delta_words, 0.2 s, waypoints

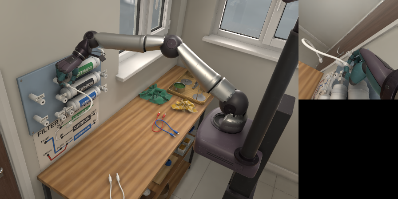R -314 609 942, -27 95 -13, -51 -26 -82, 2, tips 22 34 106, 19 57 109, 6 45 63, -10 43 55, -22 42 50. Camera 1108, 5 57 82, 100 -9 0

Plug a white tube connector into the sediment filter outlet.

R left 2 away 5 cw 1 close 2t498517490i503482487m500499500r500500500l501499500
